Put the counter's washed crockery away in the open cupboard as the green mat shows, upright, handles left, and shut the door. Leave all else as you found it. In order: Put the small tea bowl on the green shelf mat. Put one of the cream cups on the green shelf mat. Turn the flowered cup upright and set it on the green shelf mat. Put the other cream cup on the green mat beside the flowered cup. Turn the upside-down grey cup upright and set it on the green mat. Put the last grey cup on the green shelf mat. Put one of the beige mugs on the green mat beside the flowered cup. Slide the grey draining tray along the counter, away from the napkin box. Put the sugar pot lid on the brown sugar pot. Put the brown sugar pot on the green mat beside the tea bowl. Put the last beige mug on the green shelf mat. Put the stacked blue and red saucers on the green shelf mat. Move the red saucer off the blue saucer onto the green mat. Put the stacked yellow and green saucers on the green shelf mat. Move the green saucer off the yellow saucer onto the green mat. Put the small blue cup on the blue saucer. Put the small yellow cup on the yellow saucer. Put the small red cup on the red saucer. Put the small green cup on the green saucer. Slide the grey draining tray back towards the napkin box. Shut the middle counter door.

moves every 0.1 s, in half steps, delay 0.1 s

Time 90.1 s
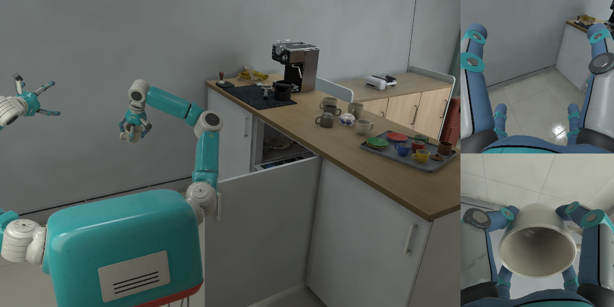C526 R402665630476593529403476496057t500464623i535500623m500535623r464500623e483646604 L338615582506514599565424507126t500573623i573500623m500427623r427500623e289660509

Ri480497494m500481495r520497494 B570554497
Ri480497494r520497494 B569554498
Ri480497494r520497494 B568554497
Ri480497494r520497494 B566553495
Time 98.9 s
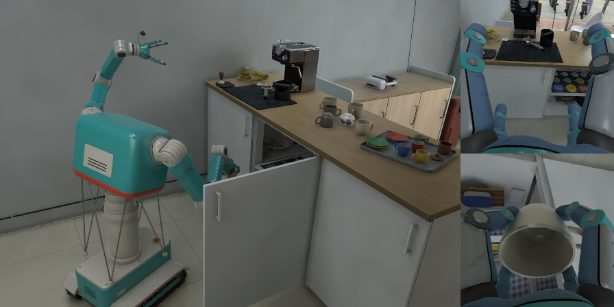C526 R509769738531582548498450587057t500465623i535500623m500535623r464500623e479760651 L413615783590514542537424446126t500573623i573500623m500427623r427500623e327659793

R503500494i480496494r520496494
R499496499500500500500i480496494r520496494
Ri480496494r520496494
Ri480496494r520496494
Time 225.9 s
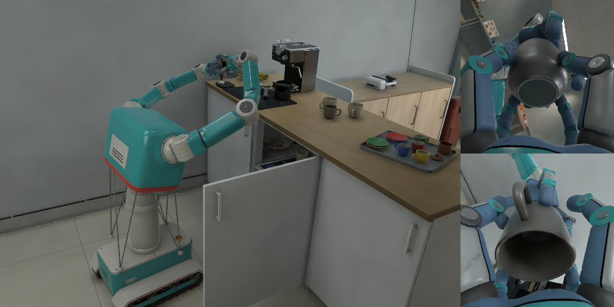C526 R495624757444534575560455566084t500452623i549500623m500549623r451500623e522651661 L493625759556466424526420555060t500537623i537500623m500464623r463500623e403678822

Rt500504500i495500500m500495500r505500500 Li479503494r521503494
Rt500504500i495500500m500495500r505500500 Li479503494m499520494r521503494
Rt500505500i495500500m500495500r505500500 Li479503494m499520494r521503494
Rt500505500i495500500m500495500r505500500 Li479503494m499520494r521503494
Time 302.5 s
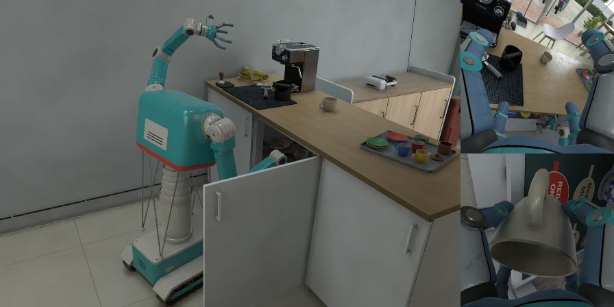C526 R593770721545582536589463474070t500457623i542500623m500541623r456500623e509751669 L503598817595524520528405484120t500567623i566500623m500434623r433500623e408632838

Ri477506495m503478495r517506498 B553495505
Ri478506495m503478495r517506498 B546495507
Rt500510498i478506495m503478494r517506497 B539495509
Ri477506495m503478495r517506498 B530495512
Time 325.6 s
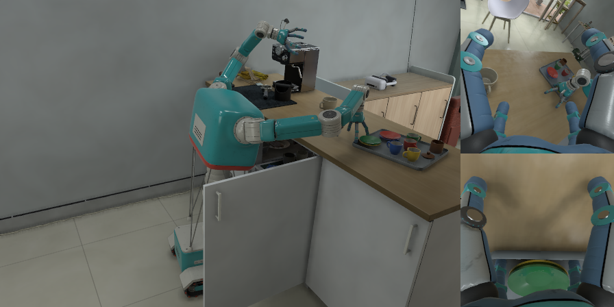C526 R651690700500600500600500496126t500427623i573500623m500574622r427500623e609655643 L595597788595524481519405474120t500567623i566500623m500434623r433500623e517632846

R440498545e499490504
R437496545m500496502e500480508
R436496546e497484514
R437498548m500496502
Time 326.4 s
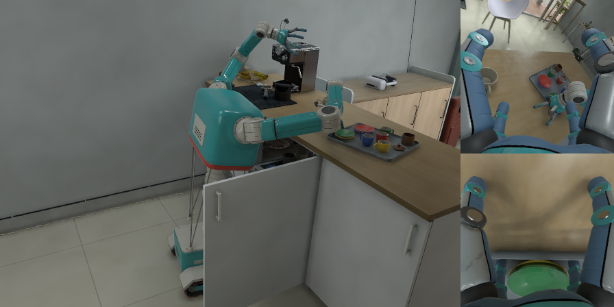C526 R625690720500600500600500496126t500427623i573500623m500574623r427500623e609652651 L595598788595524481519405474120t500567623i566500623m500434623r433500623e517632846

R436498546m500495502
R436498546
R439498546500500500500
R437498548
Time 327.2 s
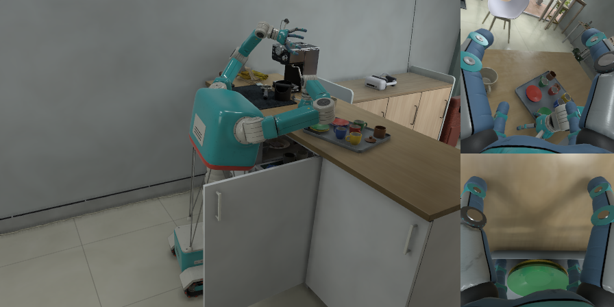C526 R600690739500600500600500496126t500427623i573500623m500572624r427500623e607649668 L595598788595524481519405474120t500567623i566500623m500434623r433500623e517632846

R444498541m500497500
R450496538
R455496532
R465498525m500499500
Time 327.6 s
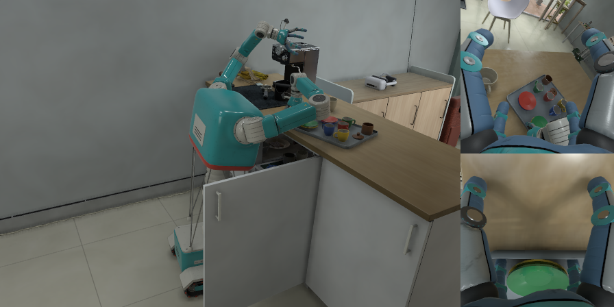C526 R588690749500600500600500496126t500427623i573500623m500570623r427500623e603648680 L595598788595524481519405474120t500567623i566500623m500434623r433500623e517632846

R472498520
R478496517m500500501
R482496513
R489494506
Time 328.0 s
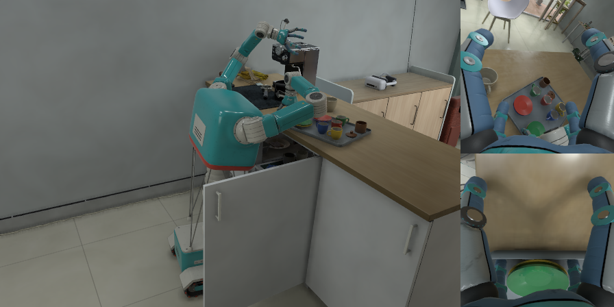C526 R583690753500600500600500496126t500427623i573500623m500572623r427500623e601648683 L595598788595524481519405474120t500567623i566500623m500434623r433500623e517632846

R497488500m500499501
R500478497
R501468496
R501458496503500497500m500500499
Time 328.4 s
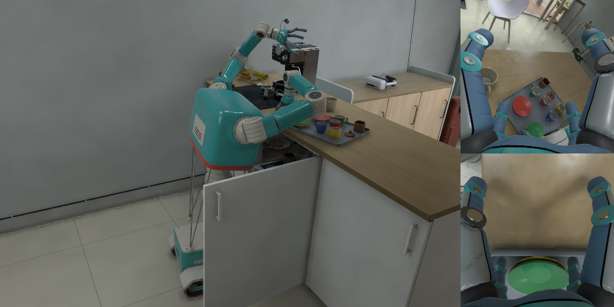C526 R582688753500600500600500496126t500427623i573500623m500572624r427500623e601647684 L595598788595524481519405474120t500567623i566500623m500434623r433500623e517632846

R500450497507500496500m500501499
R499446499514500494500
R497444497520500491500
R497446497524500487500
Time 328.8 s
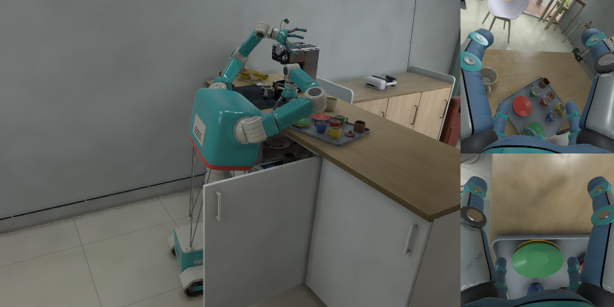C526 R582678753502600506600498496126t500427623i573500623m500572623r427500623e600642682 L595598788595524481519405474120t500567623i566500623m500434623r433500623e517632846

R497452497525500485500
R497460497522500488500
R499468499518500493500
R499480499510500496500
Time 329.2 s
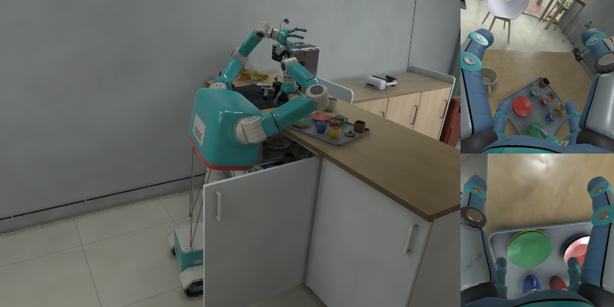C526 R582668753512597523599489495126t500427623i573500623m500573623r427500623e600637676 L595598788595524481519405474120t500567623i566500623m500434623r433500623e517632846

hold
hold
hold
hold
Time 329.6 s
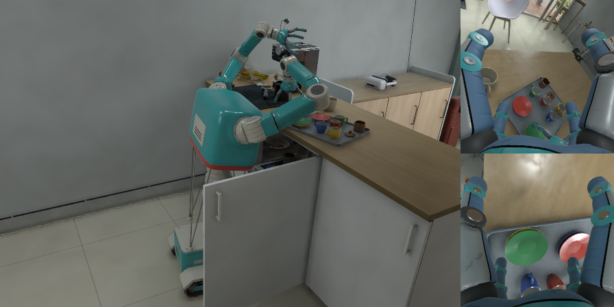C526 R582666753514595527599487495126t500427623i573500623m500573623r427500623e601636674 L595598788595524481519405474120t500567623i566500623m500434623r433500623e517632846

hold
R499500501
hold
hold
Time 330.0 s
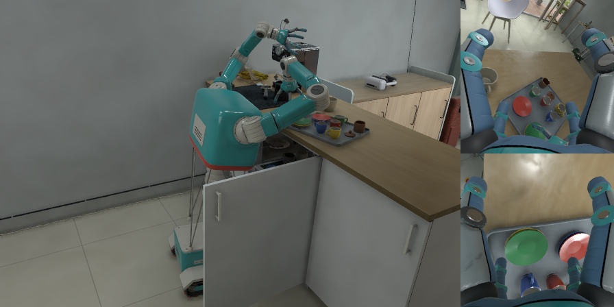C526 R582666753513595527599488495126t500427623i573500623m500573623r427500623e600636674 L595598788595524481519405474120t500567623i566500623m500434623r433500623e517632846

hold
R503498497
R517496488
R545492471500500497500
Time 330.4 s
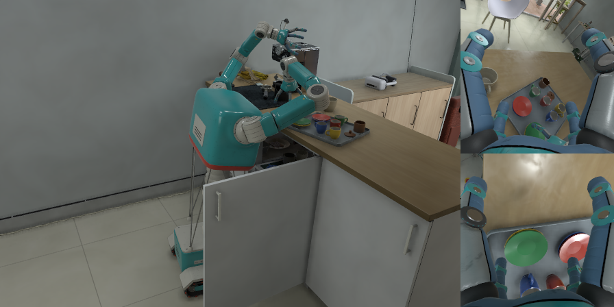C526 R582666753513595527599488495126t500427623i573500623m500573623r427500623e601637674 L595598788595524481519405474120t500567623i566500623m500434623r433500623e517632846

R578490448499498496500
R606490425496498496500
R621496400493500493500
R628502376490500493500e517532394
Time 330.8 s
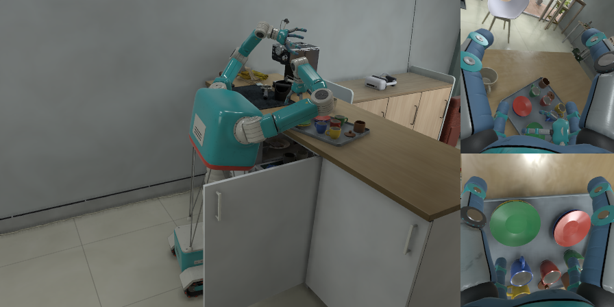C526 R598665743515595526599485496126t500427623i573500623m500573623r427500623e604639662 L595598788595524481519405474120t500567623i566500623m500434623r433500623e517632846

R623506358486500495500e509536392
R611512348484500496500e500536391
R589514350483500497500
R567514362483500497500
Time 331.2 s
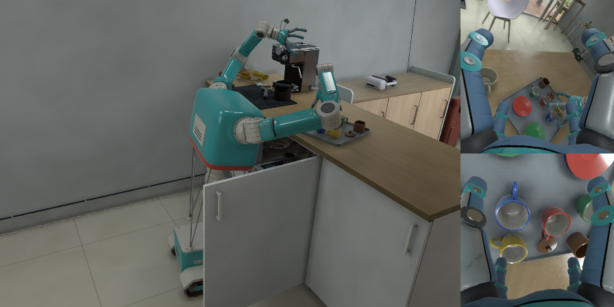C526 R625667713519597517598481497126t500427623i573500623m500573623r427500623e606646639 L595598788595524481519405474120t500567623i566500623m500434623r433500623e517632846

R546510386486500500500
R528506419489500500500
R513502457
R503498486497500500500
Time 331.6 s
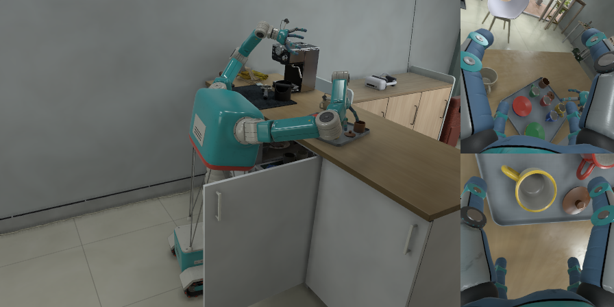C526 R636670688519598507598481499126t500427623i573500623m500573623r427500623e602649623 L595597788595524481519405474120t500567623i566500623m500434623r433500623e517632846

hold
hold
hold
hold
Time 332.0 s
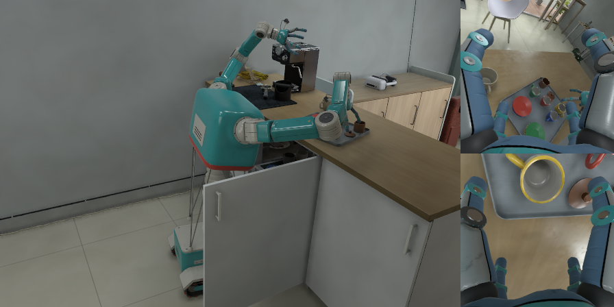C526 R637670686519598506598481499126t500427623i573500623m500573623r427500623e602649622 L595598788595524481519405474120t500567623i566500623m500434623r433500623e517632846

hold
R497496500
hold
hold
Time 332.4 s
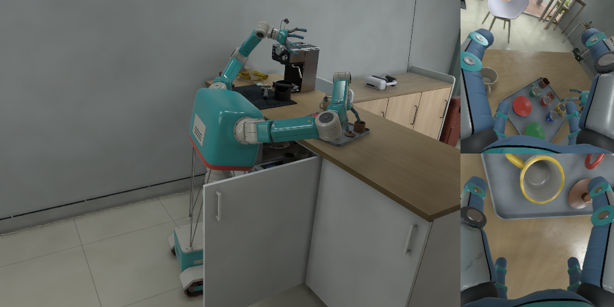C526 R637670686519598506598481499126t500427623i573500623m500573623r427500623e602649622 L595598788595524481519405474120t500567623i566500623m500434623r433500623e517632846

hold
B505500507
B514500522
R503500503 B523501537
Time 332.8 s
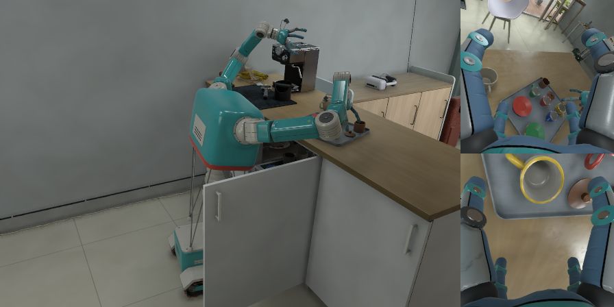C526 R637670687519598506598481500126t500427623i573500623m500573623r427500623e603649623 L595597788595524481519405474120t500567623i566500623m500434623r433500623e518632846

B525502542
L500500503 B518503529
L494496497
L491492492
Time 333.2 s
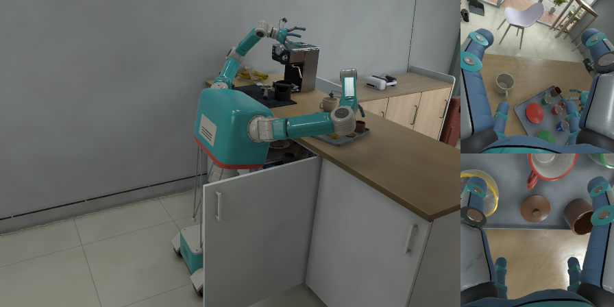C526 R649671706518598508598481511126t500427623i573500623m500573623r427500623e621650638 L596598803597524492522405477120t500567623i566500623m500434623r433500623e511632850

R494494494
hold
L501500501
hold
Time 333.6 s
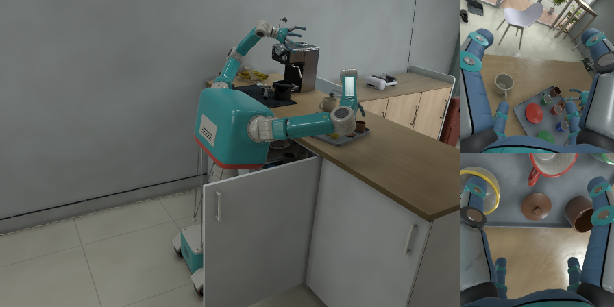C526 R648670704518598508598481510126t500427623i573500623m500573623r427500623e621649637 L597598801597524491521405476120t500567623i566500623m500434623r433500623e513632851

hold
hold
hold
hold
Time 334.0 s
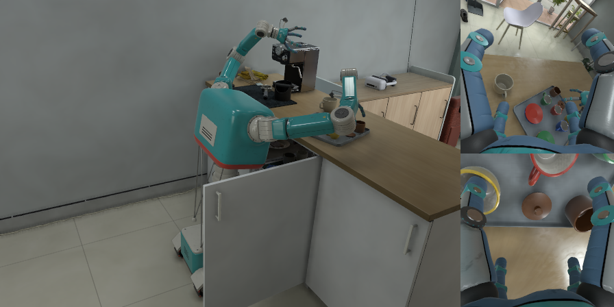C526 R648670704518598508598481510126t500427623i573500623m500573623r427500623e621649637 L597598801597524491521405476120t500567623i566500623m500434623r433500623e513632851

R499500499t500507500i492500500m500493500r507500500 B500500500
R500502500499500501500t500512500i487500500m500488500r512500500e497494497
R503504500499498501500t500511500i488500500m500488500r512500500e496490496
R503504500500498503500t500509500i488500500m500489500r511500500e497492497
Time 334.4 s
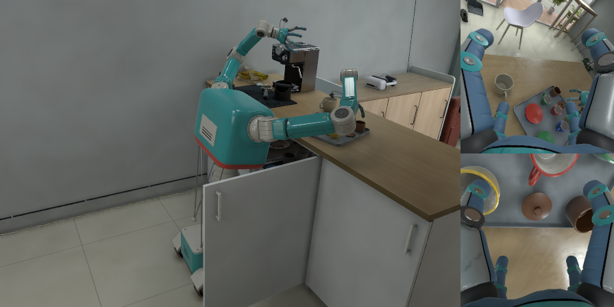C526 R649671704518598508598481510120t500433624i566500623m500566624r433500624e620649637 L597598801597524491521405476120t500567623i566500623m500434623r433500623e513632851

R503508500499498504500t500506500i488500500m500489500r511500500e497494497
R503510500t500506500i488500500m500489500r511500500e499494501
R504508501497498503500t500505500i488500500m500489500r511500500e500498503
R503506500497498503500t500506500i488500500m500489500r511500500e499494501
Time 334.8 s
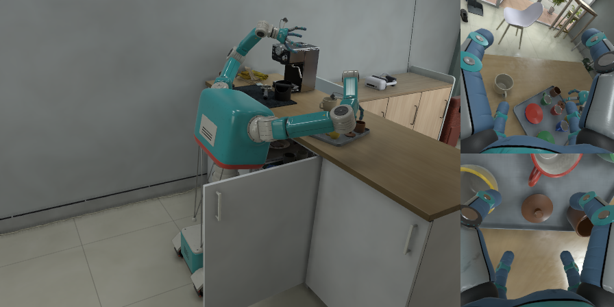C526 R649673704516599507598484511096t500443624i552500623m500553623r447500623e620647637 L597598801597524491521405476120t500567623i566500623m500434623r433500623e513632851

R503508500499498504500t500507500i488500500m500488500r512500500
R503508500t500508500i488500500m500488500r512500500
R504508501499498504500t500509500i488500500m500488500r512500500
R503508500497498503500t500509500i488500500m500488500r512500500
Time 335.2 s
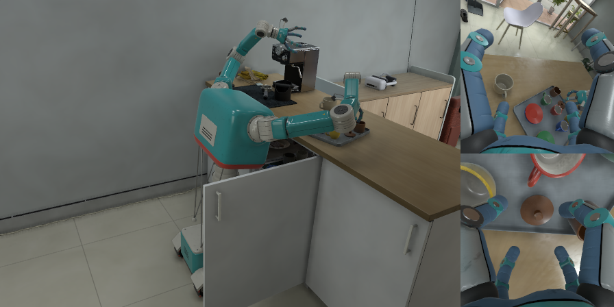C526 R650675705513599506598486513076t500451624i539500623m500540623r459500623e620647637 L597598801597524491521405476120t500567623i566500623m500434623r433500623e513632851

R503510500497498503500t500510500i488500500m500487500r513500500
R503508500t500512500i495500500m500489500r512500500
R504508501500498503500t500513500i495500500m500494500r506500500
R504508501499498504500t500514500i496500500m500495500r505500500
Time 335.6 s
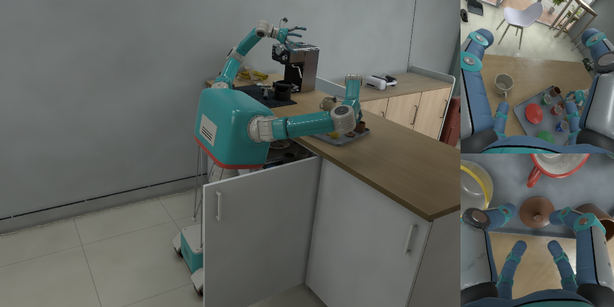C526 R652678705510599504598489515047t500465624i526500623m500525624r475500624e621648639 L597598801597524491521405476120t500567623i566500623m500434623r433500623e513632851

R503508500497498503500t500503499i495500499m500495499r505500499
R503508500497498503500t500506497i488500496m500488496r512500496
R503510500499498504500t500503499i498500499m500497499r503500499
R503514500499498504500t500509498i493500497m500493497r507500497
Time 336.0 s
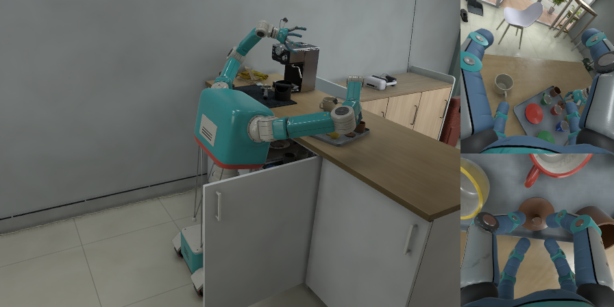C526 R652680705508600503598492516033t500473623i521500622m500520623r480500623e621649640 L597598801597524491521405476120t500567623i566500623m500434623r433500623e513632851

R503518500497498506500t500512496i489500495m500489494r511500494
R500522500496498507500t500499500i503500501m500504501r496500501
R500520500497500509500t500497502i507500503m500508503r492500503
R500516500499500507500
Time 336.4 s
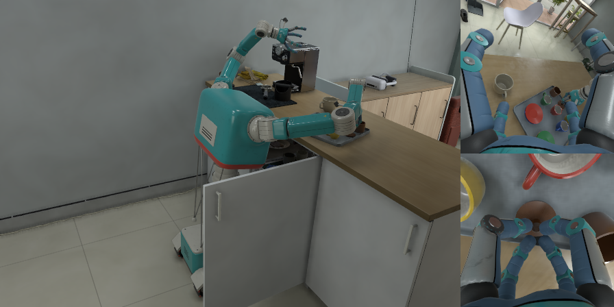C526 R653685705503600501598497518014t500483620i512500619m500511619r489500619e622651641 L597598801597524491521405476120t500567623i566500623m500434623r433500623e513632851

R499510499
hold
hold
hold
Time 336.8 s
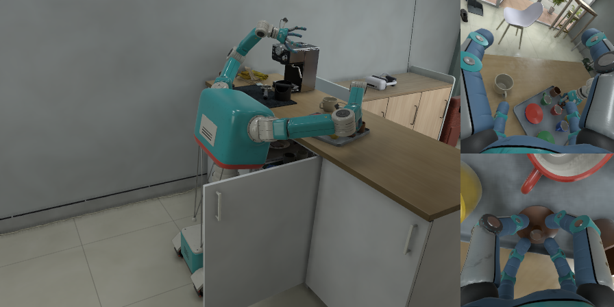C526 R653687705500600500598500518030t500478623i522500623m500521623r479500623e623653641 L597598801597524491521405476120t500567623i566500623m500434623r433500623e513632851

Rt500505500i496500500m500495500r504500500
hold
Rt500505500i496500500r505500500
Rt500505500i495500500m500495500r505500500
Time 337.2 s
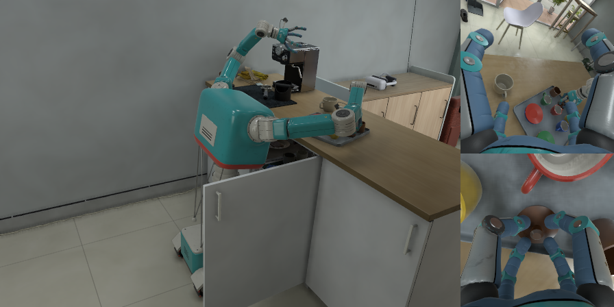C526 R653687705500600500598500518024t500481623i520500623m500519623r480500623e623653641 L597598801597524491521405476120t500567623i566500623m500434623r433500623e513632851

Rt500505500m500495500r505500500
Rt500505500i495500500m500495500r505500500
Rt500505500i495500500m500495500r505500500
Rt500505500i495500500m500495500r505500500
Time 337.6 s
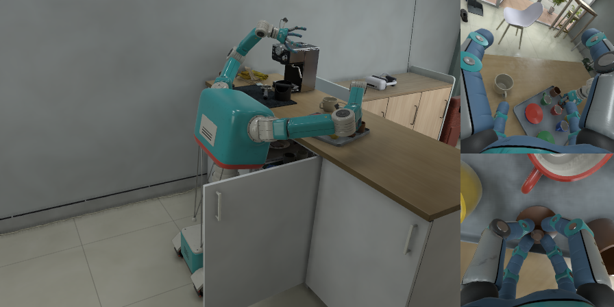C526 R653687705500600500598500518014t500487623i515500623m500514623r486500623e623653641 L597598801597524491521405476120t500567623i566500623m500434623r433500623e513632851

Rt500500499i495500500m500499500r505500500
Rt500503498i496500498m500494497r505500498
Rt500509495i488500493m500487492r512500493
Rt500514492i482500488m500480488r518500488
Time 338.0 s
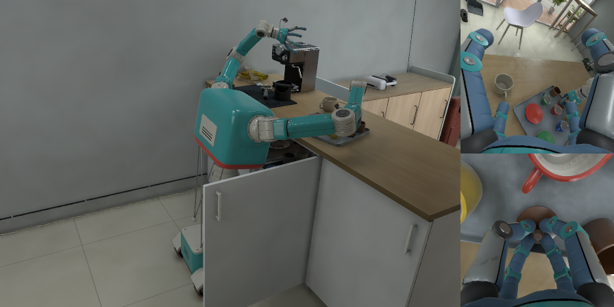C526 R653687705500600500598500518011t500488623i513500624m500513624r488500624e623653641 L597598801597524491521405476120t500567623i566500623m500434623r433500623e513632851

Rt500514492i481500488m500480488r519500488
R497496500
hold
hold
R499486499
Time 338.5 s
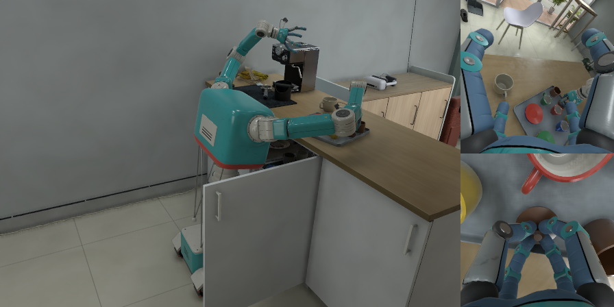C526 R653687705500600500598500518008t500490623i511500623m500512623r489500623e623653641 L597598801597524491521405476120t500567623i566500623m500434623r433500623e513632851

R499474499501500496500
R497458500503500491500
R499446501504500490500
R504442507505500489500e492468503
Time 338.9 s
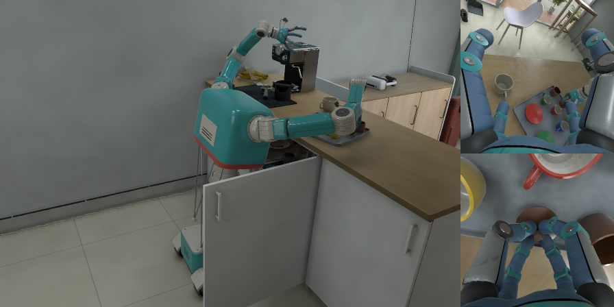C526 R653683705503600501598497518008t500490623i511500623m500512623r489500623e622651641 L597598801597524491521405476120t500567623i566500623m500434623r433500623e513632851

R514448514504500487500e490460510
R527458529504500490500e496470530
R537470542504500493500e505484552
R545486549501500499500e508494569
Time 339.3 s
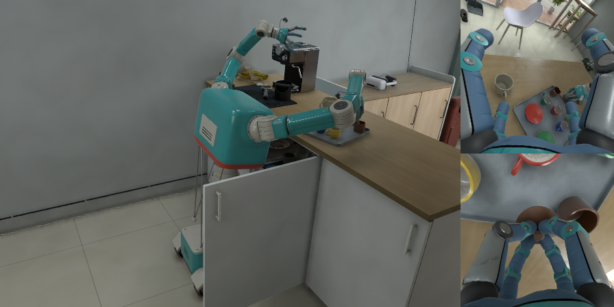C526 R657672709511599505598488518008t500490623i511500623m500512623r489500623e621644645 L597597801597524491521405476120t500567623i566500623m500434623r433500623e513632851

R546494547500500503500e506496575
R536494538499500504500
R523494525497500503500
R510496513499500501500
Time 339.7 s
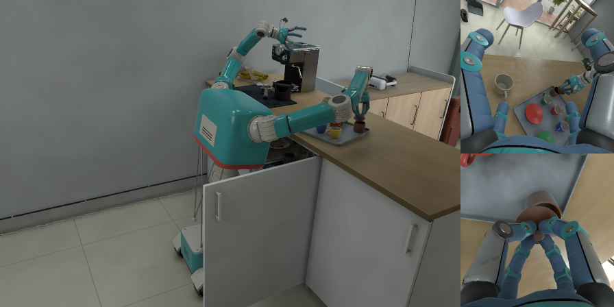C526 R666671718509599505598490518008t500490623i511500623m500512623r489500623e622643660 L597598801597524491521405476120t500567623i566500623m500434623r433500623e513632851

hold
hold
hold
R500504500497500506500
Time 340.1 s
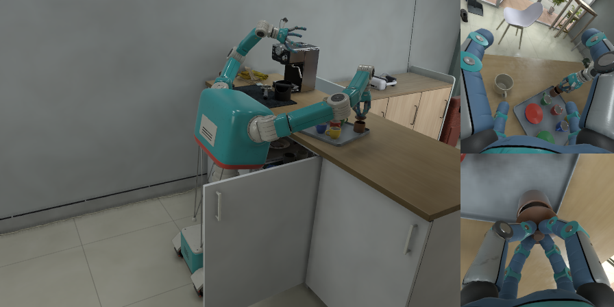C526 R667671720508600504598491518008t500490623i511500623m500512623r489500623e622643663 L597598801597524491521405476120t500567623i566500623m500434623r433500623e513632851

R501512499495500514500
R501516499495500514500
R500514497496500507500
hold
